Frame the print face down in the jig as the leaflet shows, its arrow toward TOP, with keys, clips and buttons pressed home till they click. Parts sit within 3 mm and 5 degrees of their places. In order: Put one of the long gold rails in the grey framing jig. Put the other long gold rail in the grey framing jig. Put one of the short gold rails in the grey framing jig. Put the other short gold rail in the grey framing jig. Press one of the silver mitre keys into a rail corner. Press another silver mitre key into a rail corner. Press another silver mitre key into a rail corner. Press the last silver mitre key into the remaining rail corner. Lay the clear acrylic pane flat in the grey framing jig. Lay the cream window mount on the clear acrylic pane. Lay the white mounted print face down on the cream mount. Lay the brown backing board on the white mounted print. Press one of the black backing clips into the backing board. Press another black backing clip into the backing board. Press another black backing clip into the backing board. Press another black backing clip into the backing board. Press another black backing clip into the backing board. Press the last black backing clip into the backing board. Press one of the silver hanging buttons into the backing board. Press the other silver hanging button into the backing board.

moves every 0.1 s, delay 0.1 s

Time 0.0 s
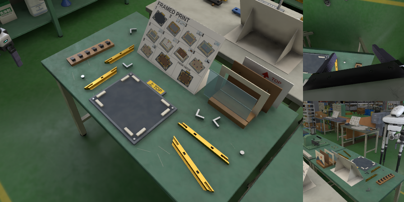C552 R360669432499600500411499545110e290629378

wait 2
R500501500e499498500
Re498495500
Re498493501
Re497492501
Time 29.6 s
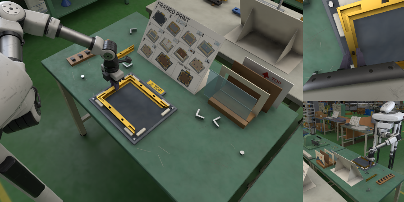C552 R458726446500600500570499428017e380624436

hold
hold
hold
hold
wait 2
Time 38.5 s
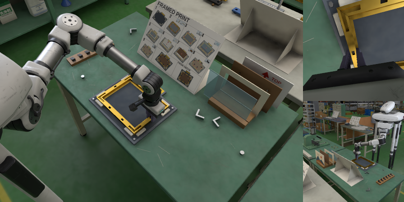C552 R503726401500600500430500571017e427638440

hold
hold
R500500499499500500500
R500500499499500500510
hold
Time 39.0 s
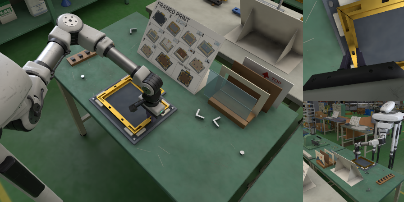C552 R503726401500600501430500572017e427638440

hold
hold
hold
hold
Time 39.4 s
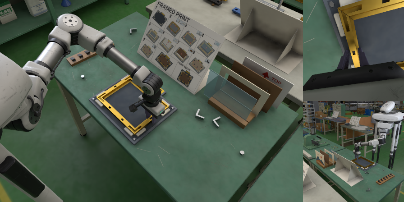C552 R503726401500600500430500572027e427638440

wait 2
R503487500
R509475500500498500509
R526473500500494500500
R544479500500491501500
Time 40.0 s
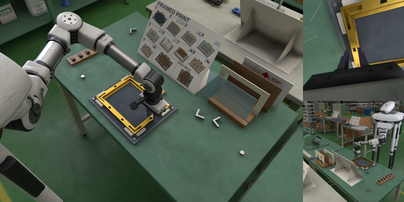C552 R505721401500600500429500571027e428635439

R556486500500489501500
R561492500500487500500
R563495500500486500500
R564497499501487500500
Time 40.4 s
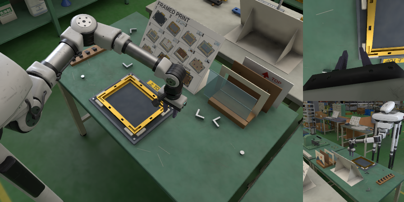C552 R526714401499600500419500559036e445635433

R564499499501487500500
R563502500501487499500
R560505501501487499500
R557508500501488499500
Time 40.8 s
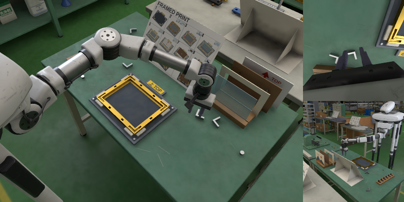C552 R553713401499600500409499542036e467639419

R544514500501490499500
R529520500501494499500
R515516502501497499500
hold
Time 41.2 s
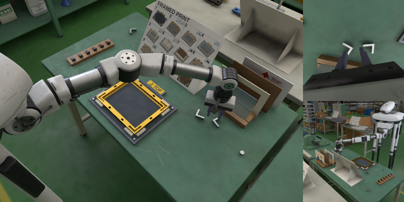C552 R572718400499600499404499529036e483647400

hold
hold
hold
R502508500
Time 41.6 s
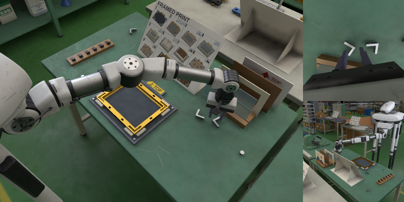C552 R573720401500600500404500528036e484648398

R503516499
R502519499
R501516500
R500509500
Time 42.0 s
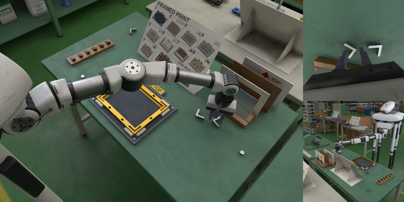C552 R574725400500600500404500528036e485651395

hold
R500500500
R500500500500500500464
hold
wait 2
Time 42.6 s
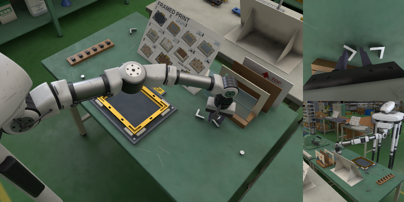C552 R574727400500600500404500528036e486653394

hold
hold
hold
hold
R494489499500497500500
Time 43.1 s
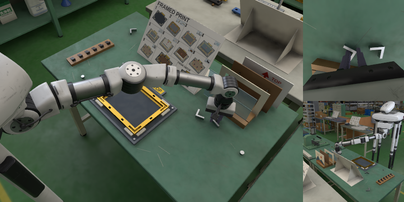C552 R574727400500600500404500528019e486653394

R487478498500492500500
R474475497500484500500
R461481494500476500500
R450485492499471500500
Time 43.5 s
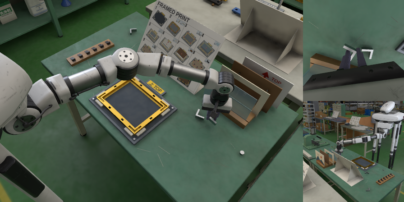C552 R566719399500600501401500512019e480647405

R443488491499466501500
R438490490499463501500
R436492489499461501500
R435493489499461501500
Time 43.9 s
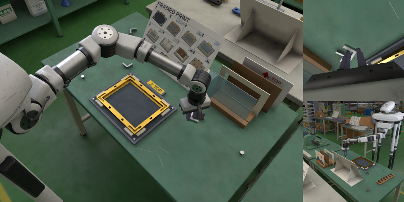C552 R542715395501600501407501463019e462637423

R435494490500461501500
R435495490500461501500
R435496489499461501500
R436499489499461500500
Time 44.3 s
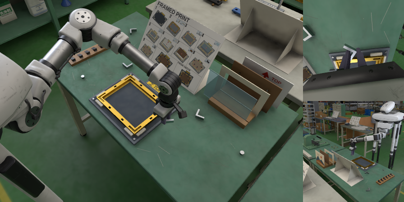C552 R515713391500600501442501419019e443628433

R436502490500461500500
R444507491500466501500
R460514493499475501500
R477516496499485501500
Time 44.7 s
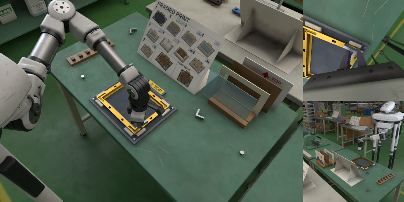C552 R492714387501600501485501401019e426622438

R490510498
hold
hold
hold
R500504500501502500500
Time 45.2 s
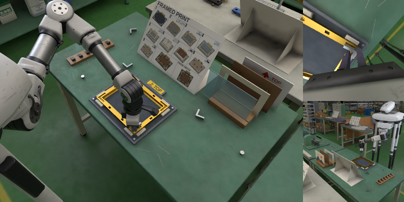C552 R485719386500600500498500400019e423624439

R499508499501504500500
R499510499500504500500
R499510500
R500506501
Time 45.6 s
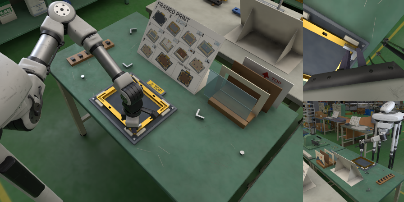C552 R485721385499600500494500400019e424625439

R500502500
hold
hold
R500505500
R500509500
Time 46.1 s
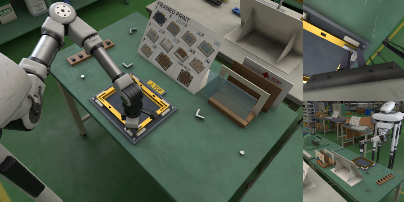C552 R485723386500600500494500400019e424626439

R500509500
hold
hold
R500505500
R500502500500500500510
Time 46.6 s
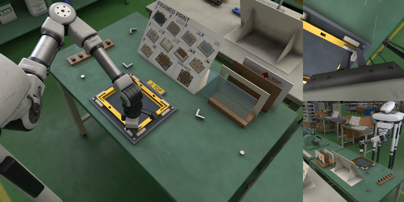C552 R485723386500600500494500400019e424627439

R500502500500500500509
hold
hold
hold
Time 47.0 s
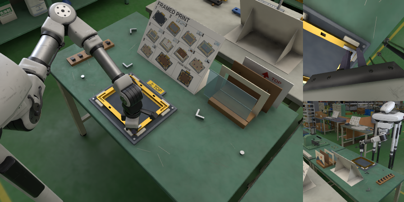C552 R485723385500600501494501400023e424627439

hold
R500499500
hold
hold
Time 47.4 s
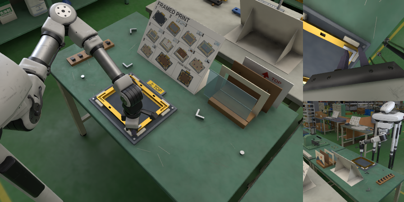C552 R485723385500600500494500400028e424627439

hold
R502488501500498500500
R507477502500495500508
R519475506500484500500
R532481510500473500500
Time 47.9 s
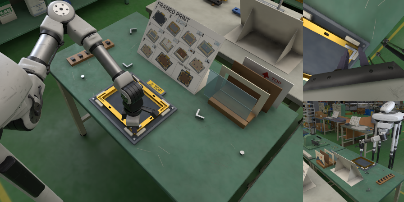C552 R486719386500600500497500400028e423624439

R541488513499467501500
R544493514500465501500
R545496514500464500500
R545498514500463500500
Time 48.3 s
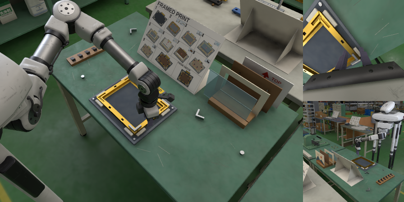C552 R502713391499600500541500409036e431623437

R544500515500463500500
R544500515501463500500
R545500514501464500500
R545501514501464500500
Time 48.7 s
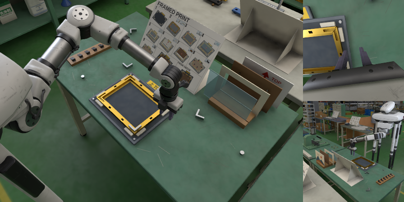C552 R521712397499600500582500443036e443626433

R544503514501463500500
R544504515501463499500
R544507515501464499500
R542511514501466500500
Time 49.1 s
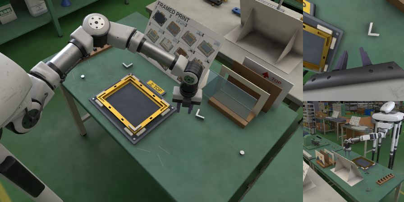C552 R540712404499600500600501494036e457629426

R533516510500473500500
R521520507501483499500
R509514504501492499500
R503505501
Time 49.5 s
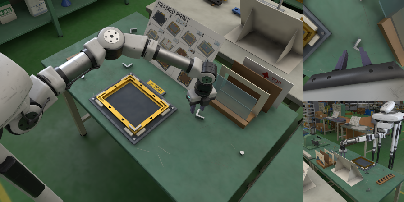C552 R554719408500600500594501533036e468637418

hold
hold
R501509499
R502516497
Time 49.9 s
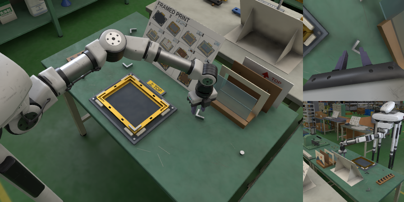C552 R555720408500600500594500535036e469637417

R502519497
R501516499
R500510500
R500504499
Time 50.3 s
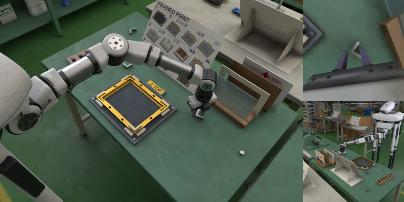C552 R556726408500600500594500535036e470641416

hold
R500500500500501500464
hold
hold
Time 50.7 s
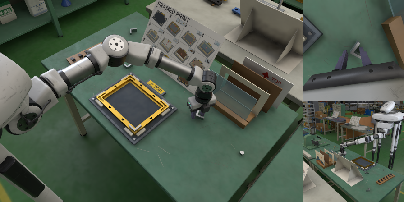C552 R556728407500600500594500534036e470642416

hold
hold
hold
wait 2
R496489503500502500500
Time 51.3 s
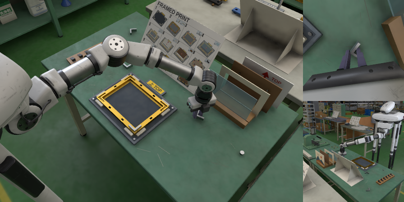C552 R556728408500600500594500534019e470642416

R490478507500507500500
R476475517500517500500
R461480527499527500500
R453485534499533500500
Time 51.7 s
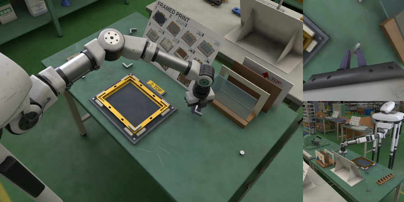C552 R551721411500600501598500522019e465637421

R450488535499535500500
R450491534500535500500
R450493535500535500500
R450494535500535501500
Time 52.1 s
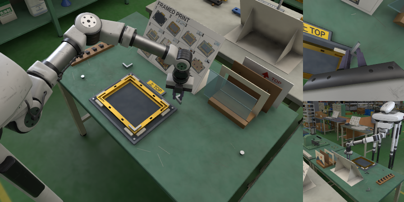C552 R530716425501600500596499473019e444631433

R449495535500535501500
R449496535500536500500
R449497535499536500500
R450498535499536500500
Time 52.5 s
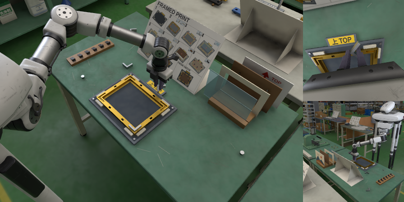C552 R508714440500600501570500429019e422629440

R450499534500535500500
R450502534500535500500
R453506533500533500500
R464513525500526500500
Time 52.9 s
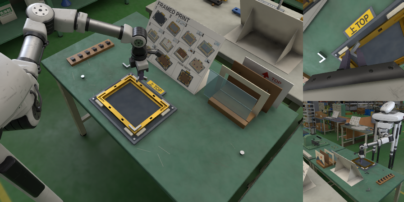C552 R487713454500600500526500403019e402629441

R477517516500517500500
R489512507500508500500
hold
hold
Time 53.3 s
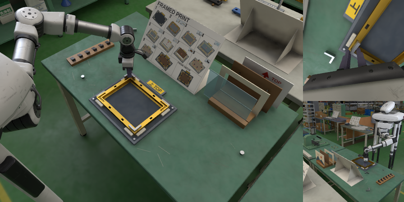C552 R476719462500600499499499400019e393632441

hold
R501504501500498500500
R501508501500495500500
R501510500
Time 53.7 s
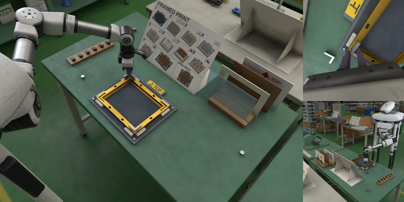C552 R476719462500600500500500400019e393633441

R500509500
R501506500
hold
hold
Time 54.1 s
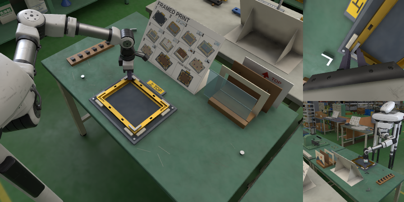C552 R476723462500600500503500400019e393634441

R501505500
R501509500
hold
hold
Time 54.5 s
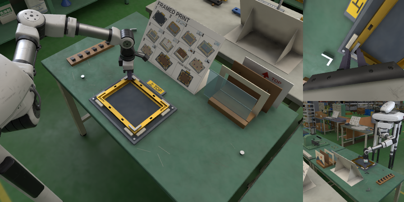C552 R476723462500600500503500400019e394635441

R501508500500500500500
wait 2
R501505500
R501502500500500500510
R501501500500500500509
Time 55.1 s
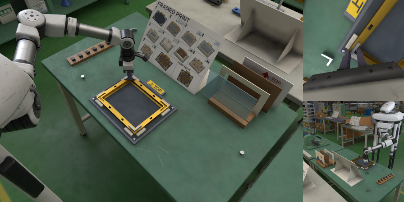C552 R476723462500600500503500400019e394635441

hold
hold
hold
hold
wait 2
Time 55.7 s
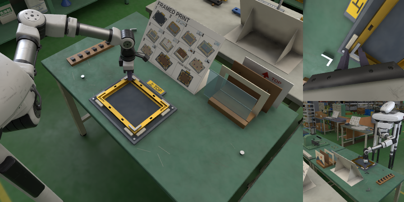C552 R476723462500600500503500400028e394635441

R500488501
R499477505500500500508
R495479518500502500500
R491490532500504500500
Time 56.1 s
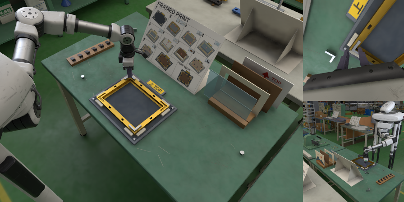C552 R476717463500600500503500400028e393632441

R489498544500505500500
R489501547500506500500
R491508535
R494514520500502500500
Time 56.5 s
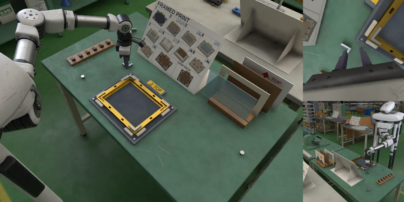C552 R471716481500600500495500400036e393634441

R498512508
hold
hold
hold
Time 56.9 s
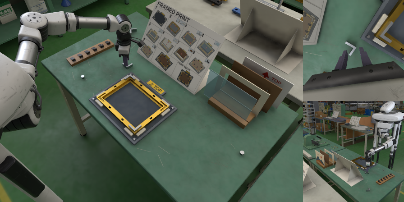C552 R470720484500600500494500400036e395637441

hold
R500508500
R500516500
R501519500
R501516500
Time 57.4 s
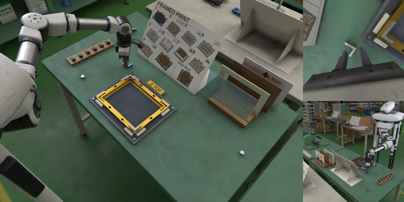C552 R470723484500600500494500400036e395639442

R500509500
hold
hold
R500500500500500500464
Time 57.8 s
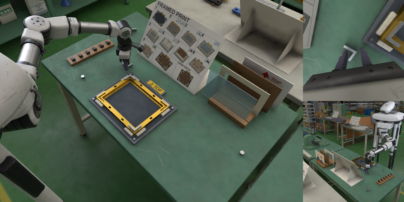C552 R470727484500600500494500400036e396641442

hold
hold
hold
hold
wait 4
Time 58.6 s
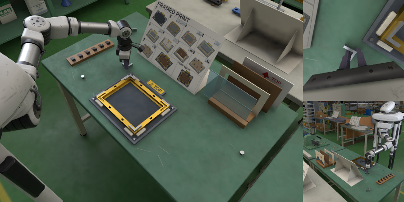C552 R470727484500600500494500400019e396641442

hold
R498488497500503500500
R495477490500508500500
R487473476500519500500
R481477463500530500500
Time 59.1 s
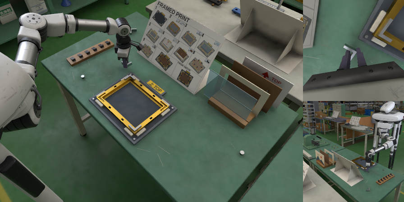C552 R469721481500600500486500401019e394638441

R477483456500536500500
R476488453499538500500
R475491452499538500500
R475493452499538500500
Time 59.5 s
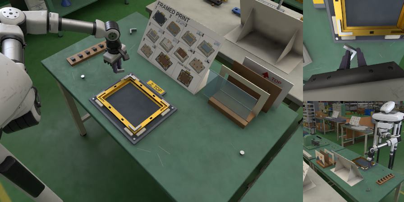C552 R459715463500600501438501421019e379630437

R476495453500538500500
R476496453500539500500
R476499453499538500500
R477504455499535500500
